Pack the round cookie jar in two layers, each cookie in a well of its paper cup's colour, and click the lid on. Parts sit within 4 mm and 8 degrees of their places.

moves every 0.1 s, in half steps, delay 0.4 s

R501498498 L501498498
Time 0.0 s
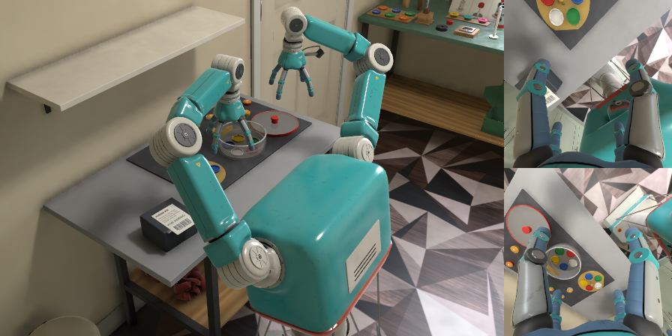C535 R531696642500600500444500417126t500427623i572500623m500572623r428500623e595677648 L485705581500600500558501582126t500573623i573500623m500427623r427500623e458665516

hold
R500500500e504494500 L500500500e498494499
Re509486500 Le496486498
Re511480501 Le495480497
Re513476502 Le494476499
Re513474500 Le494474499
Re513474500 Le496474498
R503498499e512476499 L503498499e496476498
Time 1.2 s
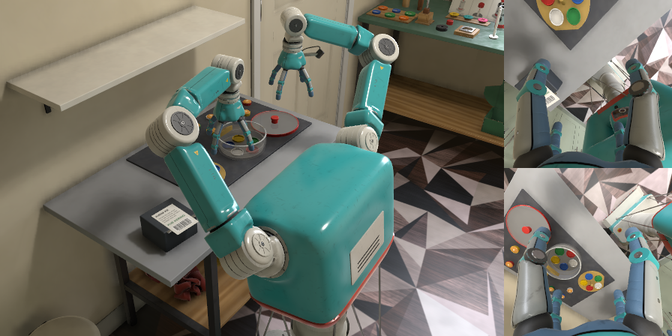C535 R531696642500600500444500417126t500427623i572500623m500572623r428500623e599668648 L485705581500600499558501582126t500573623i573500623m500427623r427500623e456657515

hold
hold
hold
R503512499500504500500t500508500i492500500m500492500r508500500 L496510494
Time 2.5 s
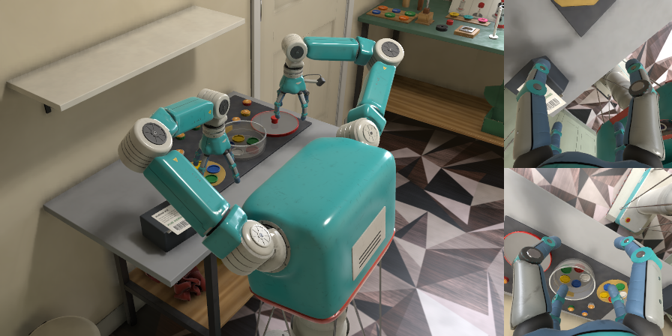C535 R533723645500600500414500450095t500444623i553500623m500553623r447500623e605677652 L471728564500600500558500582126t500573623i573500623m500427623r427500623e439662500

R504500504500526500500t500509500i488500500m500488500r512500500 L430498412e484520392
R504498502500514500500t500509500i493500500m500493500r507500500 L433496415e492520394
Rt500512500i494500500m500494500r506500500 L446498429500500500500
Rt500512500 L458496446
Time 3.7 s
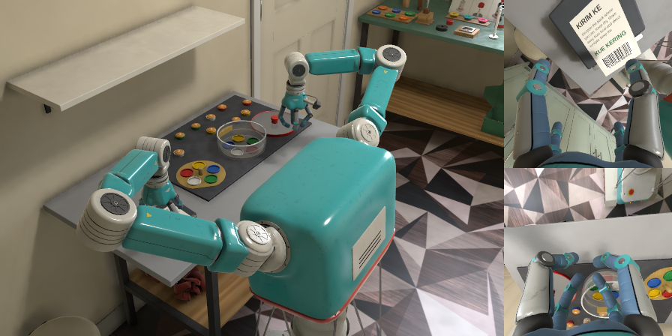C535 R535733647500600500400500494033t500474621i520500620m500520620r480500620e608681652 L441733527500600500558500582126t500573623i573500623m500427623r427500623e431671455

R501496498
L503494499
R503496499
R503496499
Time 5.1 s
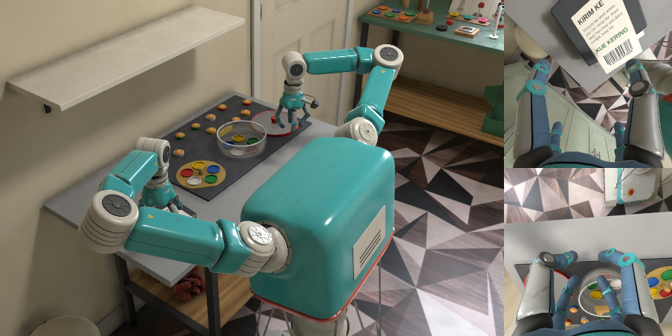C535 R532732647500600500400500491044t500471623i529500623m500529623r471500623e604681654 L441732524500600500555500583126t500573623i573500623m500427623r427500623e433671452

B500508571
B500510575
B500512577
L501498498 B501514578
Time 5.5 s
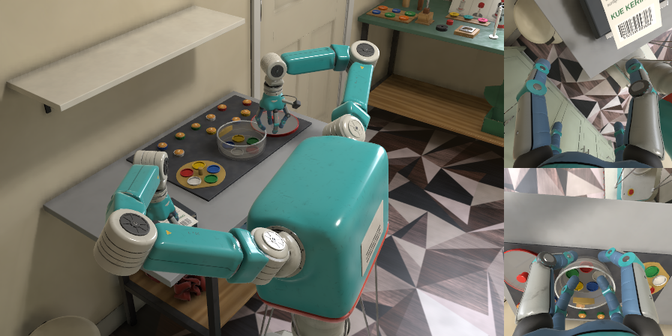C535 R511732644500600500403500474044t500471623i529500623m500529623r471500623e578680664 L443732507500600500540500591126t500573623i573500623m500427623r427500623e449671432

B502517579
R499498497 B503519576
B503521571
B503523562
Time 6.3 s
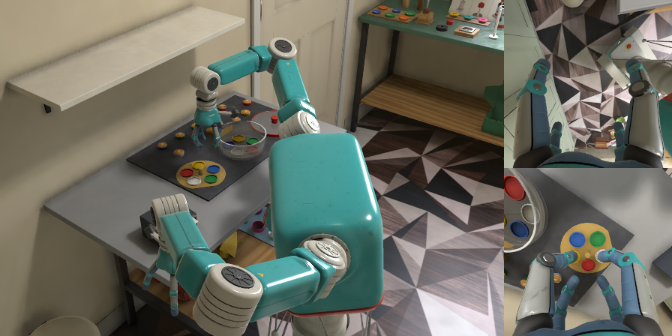C535 R463732620500600500423500436044t500471623i529500623m500529623r471500623e519680667 L460732467500600500498500600126t500573623i573500623m500427623r427500623e493671403

B501532519
R504496502500500500500 B500533512
B498533511
B489533520
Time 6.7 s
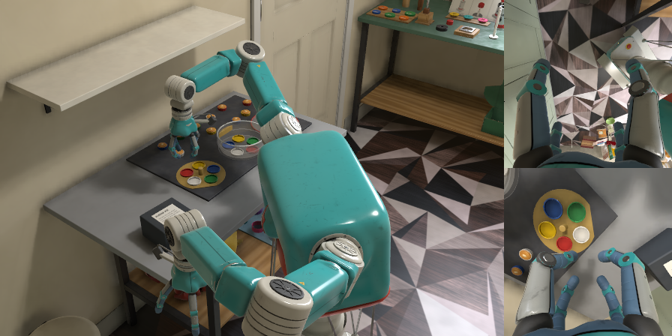C535 R447732605500600500435500424044t500471623i529500623m500529623r471500623e493680661 L469732454500600500481500598126t500573623i573500623m500427623r427500623e514671397

B476533539
R506496501 B464530567
R504494497 L507496499 B457529583
B453530590
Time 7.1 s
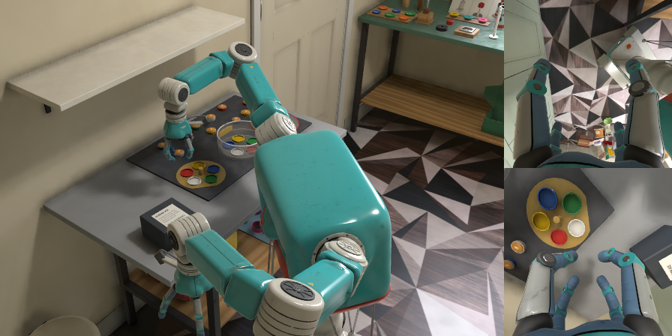C535 R446732604500600500436500423044t500471623i529500623m500529623r471500623e494680661 L470732454500600500480500598126t500573623i573500623m500427623r427500623e515671397

R498500499 L501498498500498500500 B452530594
B456531587
R500498500 B463533577
B473534566
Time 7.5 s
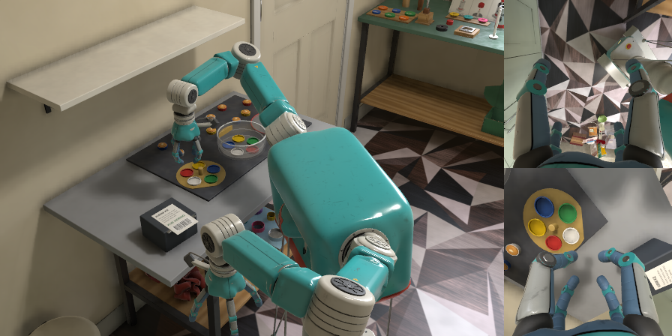C535 R453732597500600500445500416044t500471623i529500623m500529623r471500623e491680657 L494732450500600500469500595126t500573623i573500623m500427623r427500623e551671400

L497498501 B486536549
R497500501 B494536531
L497500496 B496536501
R501498507 L496498503500502500500 B493537468
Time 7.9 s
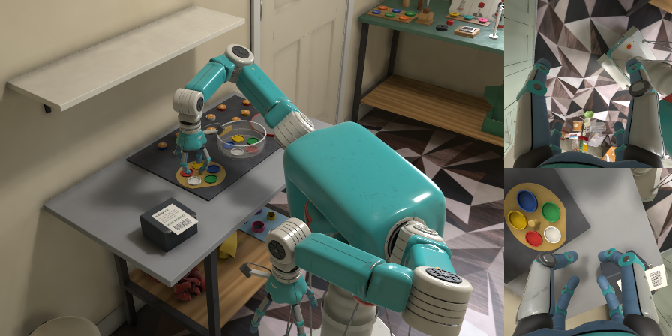C535 R458732587500600500458500409044t500471623i529500623m500529623r471500623e488680653 L520732447500600500455500589126t500573623i573500623m500427623r427500623e578671404

L500494509 B490535461
R504496502 B488532469
B487530461
R501500503 L499498502 B487529452
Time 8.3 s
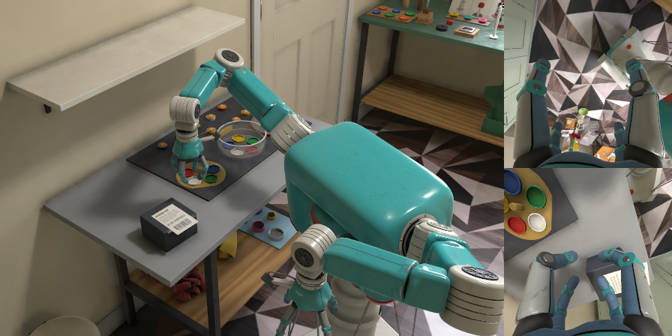C535 R459732583500600501461501408044t500471623i529500623m500529623r471500623e491680654 L525733446500600500452500588126t500573623i573500623m500427623r427500623e581671405

B486526451
B486524448
L500498500 B486521445
B487518449
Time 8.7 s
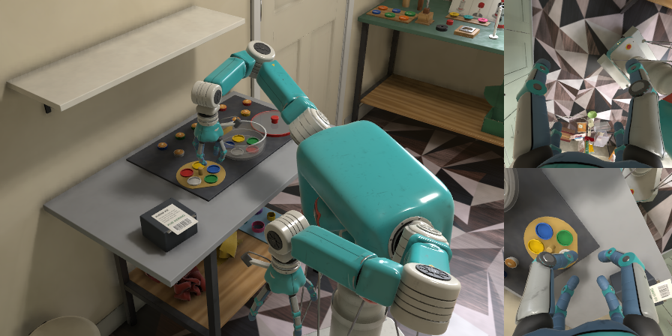C535 R472732602500600500447500415044t500471623i529500623m500529623r471500623e510681665 L515732456500600500467500594126t500573623i573500623m500427623r427500623e568671406

B489516454
L500498500 B491514458
B492512461
B494511470
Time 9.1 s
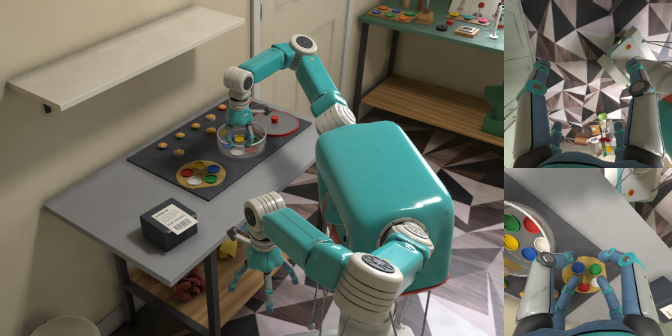C535 R497732627500600500429500430044t500471623i529500623m500529623r471500623e552681679 L505732474500600500490500600126t500573623i573500623m500427623r427500623e541671414

R500496500 L501498498 B497509481
B499509490
R500496500 B507508499
B522508513
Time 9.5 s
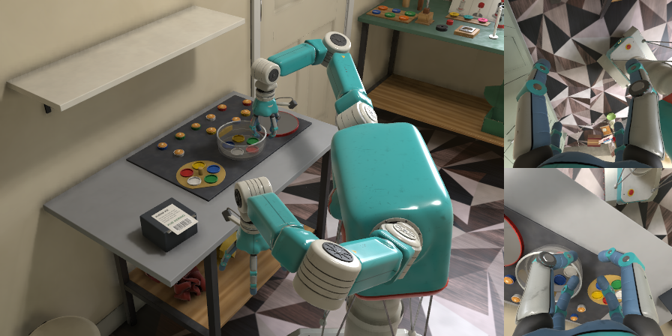C535 R514732638500600500419500441044t500471623i529500623m500529623r471500623e574681681 L501732486500600500504500600126t500573623i573500623m500427623r427500623e529671420

B536508518
B545506515
B546505516
B537506508
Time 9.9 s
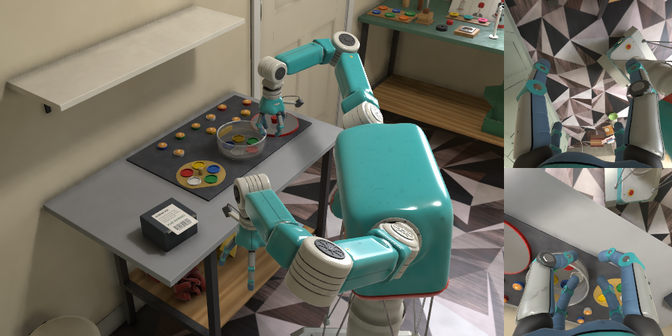C535 R512732636499600500420499440044t500471623i529500623m500529623r471500623e565681680 L501731484499600500503500600126t500573623i573500623m500427623r427500623e531671417

B522506495
R508496502
hold
hold
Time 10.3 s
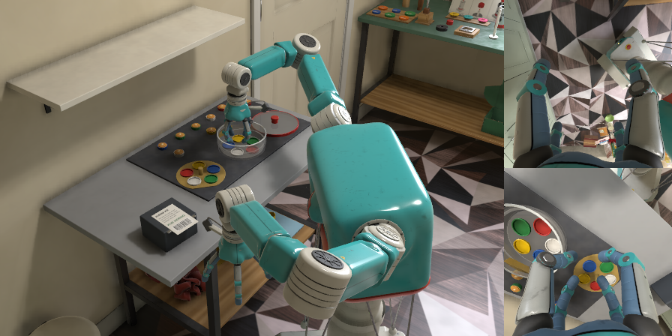C535 R482732626500600500428500431044t500471623i529500623m500529623r471500623e532681676 L488732474500600500491500600126t500573623i573500623m500427623r427500623e526671412

hold
hold
hold
hold
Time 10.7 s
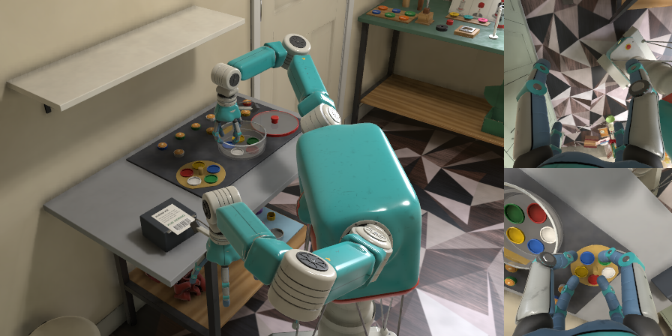C535 R482732628500600500426500432044t500471623i529500623m500529623r471500623e535681677 L485732475499600500493500600126t500573623i573500623m500427623r427500623e521671413

hold
Rt500499500i502500501m500501500r499500501 B500500500
Rt500492502i510500502m500508502r490500502
Rt500478504i536500502m500522504r464500502
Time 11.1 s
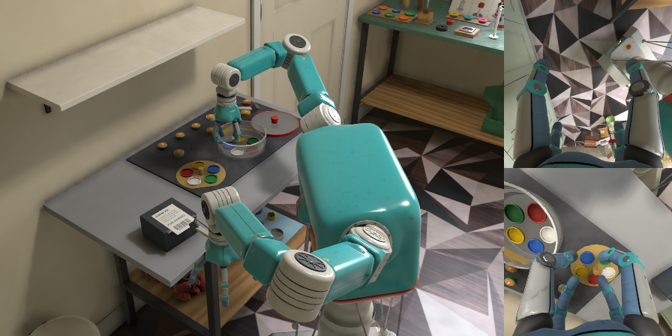C535 R481732628500600500426500433044t500471623i529500623m500529623r471500623e535681677 L484732475500600500494500600126t500573623i573500623m500427623r427500623e520671413

Rt500466502i548500496m500535502r452500496
Rt500468498i549500487m500535498r450500487
Ri531500487m500524496
Rt500489497i517500491
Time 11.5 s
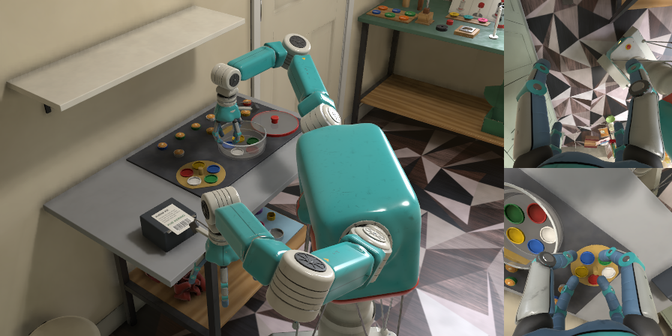C535 R482732628500600500426500433053t500466625i534500625m500533624r466500625e535681677 L484732475500600500494500600126t500573623i573500623m500427623r427500623e520671413

Ri509500494r490500493
Rt500497499i507500495r492500494
R502500501t500505500i506500495m500495500
R500514509500504500500t500512500m500488500
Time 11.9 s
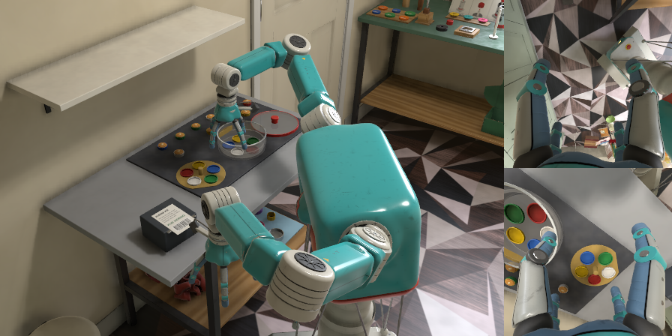C535 R481732628500600500426500433125t500431624i586500616m500570624r413500616e535681677 L484732475500600500494500600126t500573623i573500623m500427623r427500623e520671413

R500532522500510500500t500512500m500489500
R498552550502522501500t500509499m500490499
R495562578502534501500t500506499m500490499
R493542599501544503500t500505500m500489500
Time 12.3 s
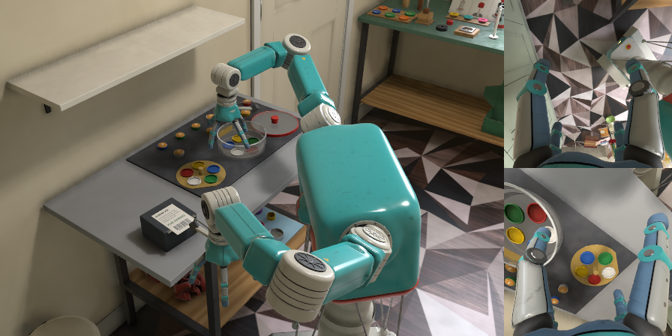C535 R481733628500600500426500433124t500431624i595500610m500569624r404500609e535681677 L484732475500600500494500600126t500573623i573500623m500427623r427500623e520671413

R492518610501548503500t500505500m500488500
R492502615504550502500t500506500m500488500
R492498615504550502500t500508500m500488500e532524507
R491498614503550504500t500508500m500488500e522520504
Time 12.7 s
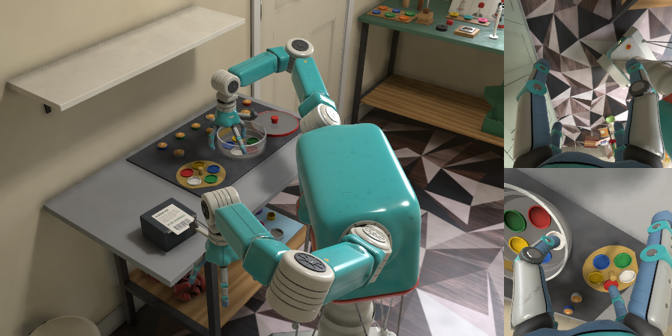C535 R480744641500600501414500449097t500444623i596500608m500554623r404500608e543689681 L484732475500600500494500600126t500573623i573500623m500427623r427500623e520671413

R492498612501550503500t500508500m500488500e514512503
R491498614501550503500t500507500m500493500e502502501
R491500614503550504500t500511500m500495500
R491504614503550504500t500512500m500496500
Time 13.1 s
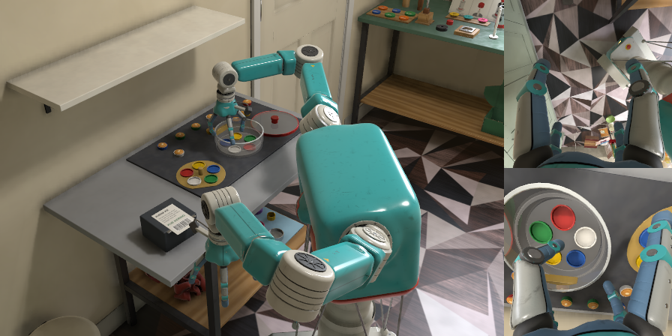C535 R478746663499600502402499479079t500450623i596500608m500542623r404500608e549693682 L484732475500600500494500600126t500573623i573500623m500427623r427500623e520671413

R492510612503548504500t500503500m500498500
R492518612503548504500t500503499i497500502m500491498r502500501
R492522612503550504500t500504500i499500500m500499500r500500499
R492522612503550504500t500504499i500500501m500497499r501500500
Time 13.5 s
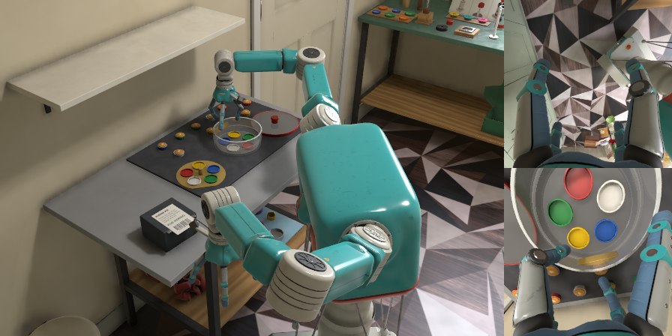C535 R475746691497600504403497522056t500463623i596500608m500532623r404500608e549693682 L484732475499600500494500600126t500573623i573500623m500427623r427500623e520671413

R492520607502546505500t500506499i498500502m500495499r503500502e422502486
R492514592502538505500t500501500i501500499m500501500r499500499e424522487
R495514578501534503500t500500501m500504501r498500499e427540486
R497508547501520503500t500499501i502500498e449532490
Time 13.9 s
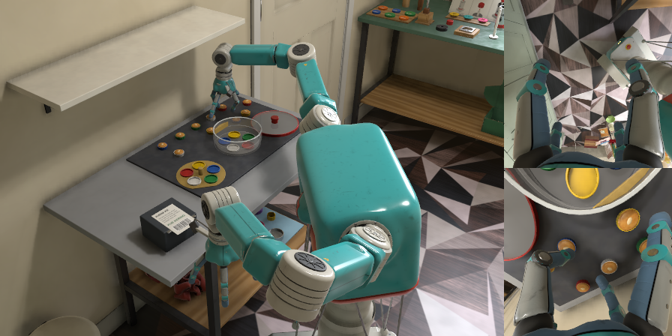C535 R473751715497600505417495556045t500469623i594500610m500527623r405500609e537688680 L484732475500600500494500600126t500573623i573500623m500427623r427500623e520671413

R501502521502508501500
R503496508502504501500
hold
hold
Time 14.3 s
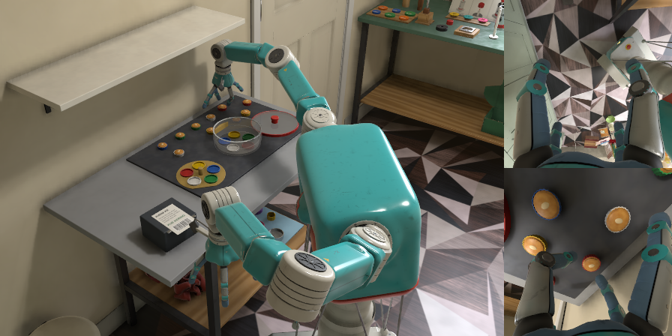C535 R471755733496600506435493576044t500470623i595500609m500527623r404500608e522694678 L484732475499600500494500600126t500573623i573500623m500427623r427500623e520671413

hold
hold
R502500501
R497508501
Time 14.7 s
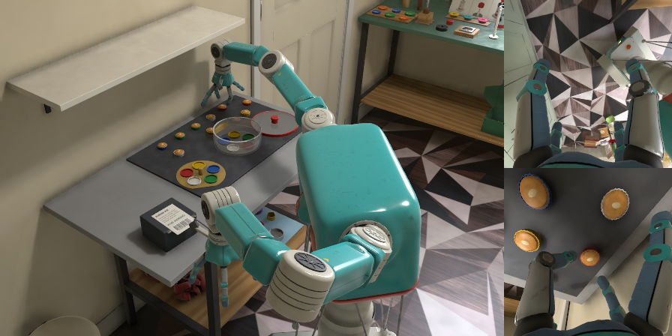C535 R471755735496600507437492577045t500470623i596500608m500529623r404500608e521695677 L484732475500600500494500600126t500573623i573500623m500427623r427500623e520671413

R493518501
R493526501
R497530501t500504500m500496500
R499522502t500505500m500495500
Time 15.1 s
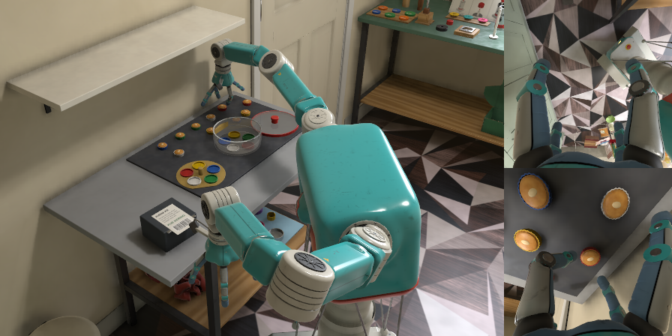C535 R471755735496600507437492577045t500470623i596500608m500529623r404500608e521695677 L484732475500600500494500600126t500573623i573500623m500427623r427500623e520671413

R500512500t500505500m500495500
Rt500505500m500495500
Rt500505500m500495500
Rt500505500m500495500
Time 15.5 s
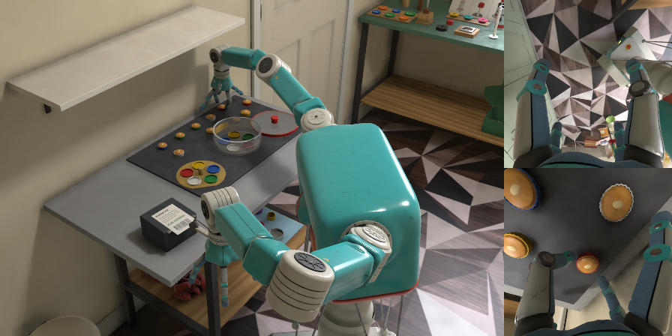C535 R469761735496600507437492578044t500471623i596500608m500529623r404500608e519698677 L484732475500600500494500600126t500573623i573500623m500427623r427500623e520671413

R503496499500498500500t500503499m500495498r501500501
R499490493500496500500t500505497i498500502m500491496r504500504
R496480480500494500500i497500503r505500504
R492456449501484498500t500507497i496500504m500491497r505500504
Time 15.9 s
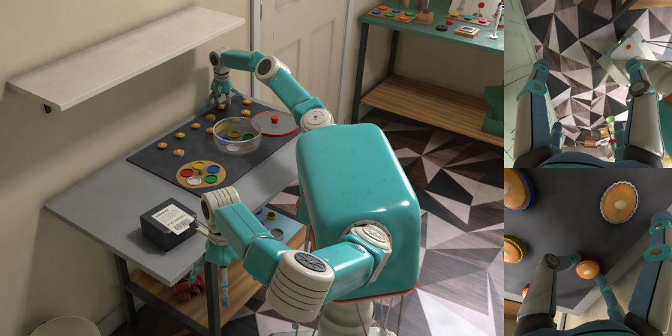C535 R469763735496600507437492577033t500477624i596500608m500524624r404500608e519699677 L484732475500600500494500600126t500573623i573500623m500427623r427500623e520671413

R486434420499474497500i495500504r505500504
R482434397499466497500i495500504r505500504
R478448387499464497500t500507498i495500504r506500504
R475470383499462497500i494500504r503500502
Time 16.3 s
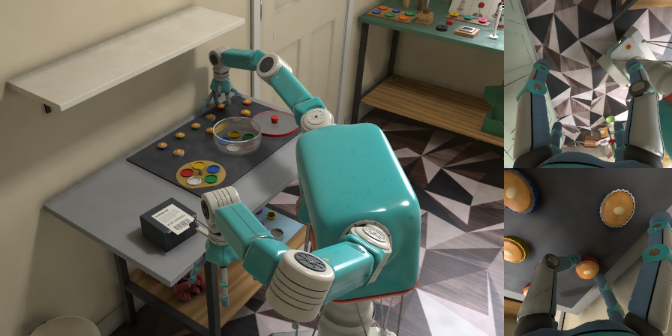C535 R468760732496600507434492575031t500477623i594500610m500522623r408500612e524693678 L484732475500600500494500600126t500573623i573500623m500427623r427500623e520671413

R475486383498462495500
R475496383498460495500r502500501
R475498383497462496500i496500502
R477500384496462498500
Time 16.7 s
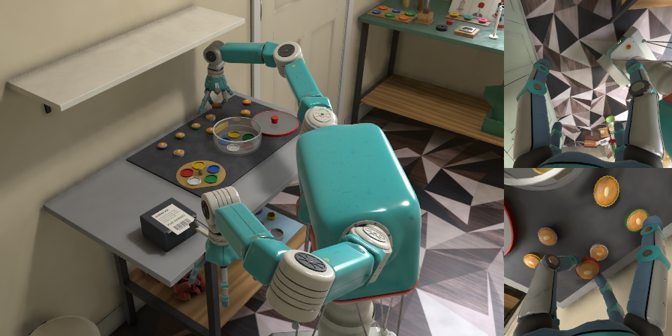C535 R465748712496600506419493559031t500478623i589500614m500523623r413500616e533688679 L484732475500600500494500600126t500573623i573500623m500427623r427500623e520671413

R477502384496462498500i497500502r503500502e470486488
R476506386497462496500
R475508383499462497500
R477516384498462499500
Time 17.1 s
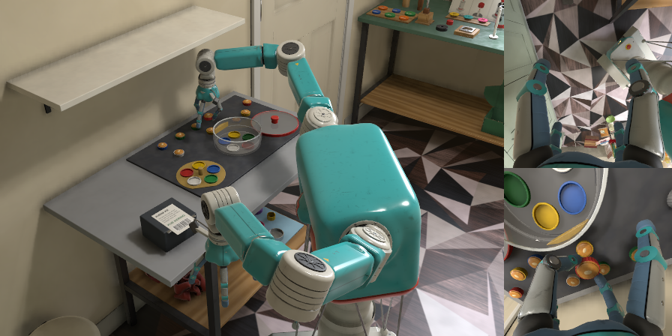C535 R459747683498600504404497529031t500478623i583500618m500523623r416500618e532687679 L484732475500600500494500600126t500573623i573500623m500427623r427500623e520671413

R476518386496462498500
R476514386496462498500
R477514388496464498500e436490462
R481510403498468499500e445488462
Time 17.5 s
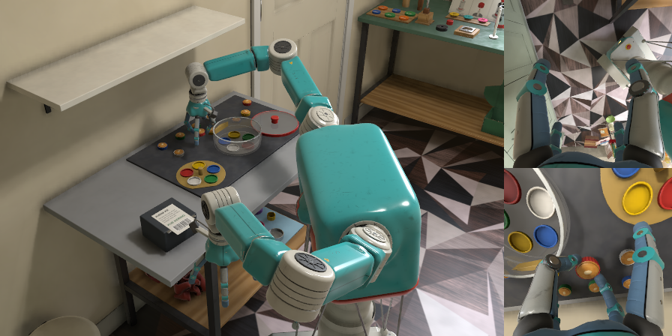C535 R454749660499600503400499504031t500478623i581500619m500523623r418500619e525684676 L484732475500600500494500600126t500573623i573500623m500427623r427500623e520671413

R484506423498474499500
R493502452498484499500
R495498478499492502500
hold
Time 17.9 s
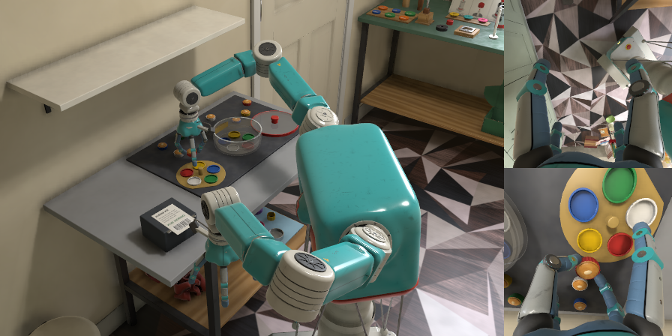C535 R449753636500600501403500476031t500478623i581500619m500523623r419500619e512683669 L484732475500600500494500600126t500573623i573500623m500427623r427500623e521671413

R501498498
hold
hold
hold
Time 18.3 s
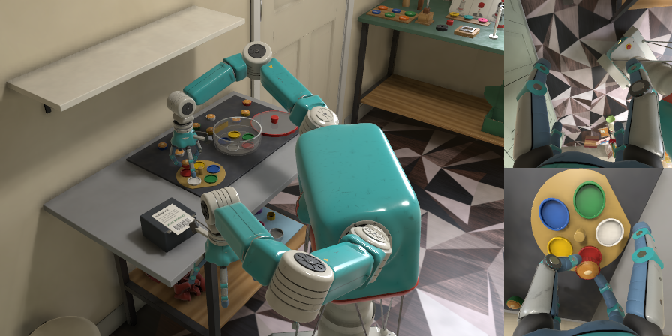C535 R447754624500600500407500463031t500478623i581500619m500523623r419500619e505682664 L484732475500600500494500600126t500573623i573500623m500427623r427500623e520671413

R502502501
R500508500
R500518500
R500524500
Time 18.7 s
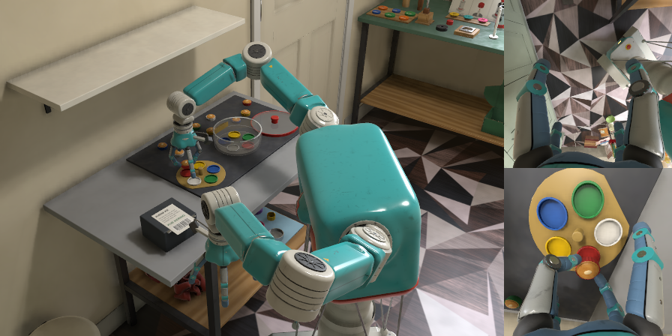C535 R447754624500600500407500463031t500478623i581500619m500523623r419500619e505682664 L484732475500600500494500600126t500573623i573500623m500427623r427500623e520671413

R502522501
R502516501t500505498m500493497
R502510501t500502499m500497499
Rt500499500m500501500
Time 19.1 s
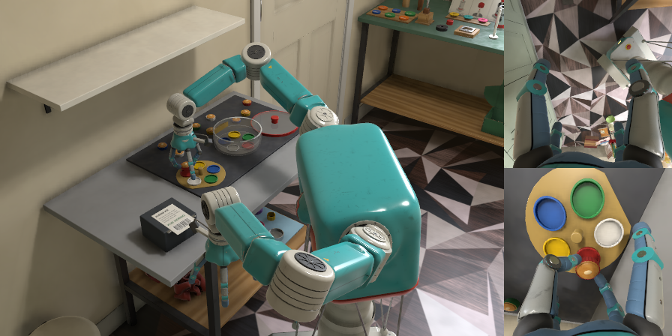C535 R447757624500600500407500463031t500478623i581500619m500523623r419500619e504683664 L484732475500600500494500600126t500573623i573500623m500427623r427500623e520671413

R501500498t500498500m500502500
Rt500497500m500504500
R502492501t500496500m500504500
R501482503t500495500i507500495m500504500r493500495
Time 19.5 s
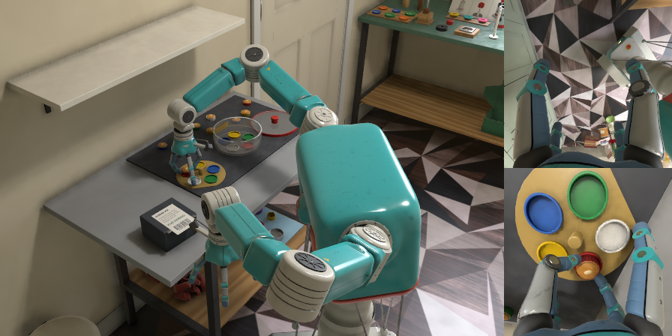C535 R446761624500600500407500463032t500478623i581500619m500523623r419500619e504684664 L484732475500600500494500600126t500573623i573500623m500427623r427500623e520671413

R497470505498502499500i511500493r490500493
R492464516498506499500i511500492r490500493
R474474543500514500500i509500493r491500493
R459488569500524500500r494500495
